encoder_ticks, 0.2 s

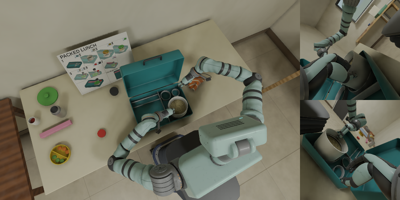R joints 67 65 -48 106 128 -79 -18, 483 -149 888, 0 0 -100, 0 100 0, 24, tips 13 21 105, 17 57 106, 3 58 105. L joints 39 46 -41 130 87 -53 -7, 364 1 850, 6 -46 -89, -6 89 -46, 0, tips 16 -34 104, 18 -45 105, 6 -43 105. Torso joints 172. Base. Camera 227 273 1823, 26 -18 -95, -44 -89 5
2810,2789,1503,3259,3501,1148,1838,24,13,21,105,17,57,106,3,58,105,2496,2571,1585,3525,3042,1443,1967,0,16,-34,104,18,-45,105,6,-43,105,172,0,0,2048

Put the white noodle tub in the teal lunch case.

2810,2790,1503,3259,3501,1148,1838,24,13,21,105,17,57,106,3,58,105,2501,2571,1585,3529,3039,1441,1976,0,15,-63,88,16,-26,95,4,-33,99,172,0,0,2048
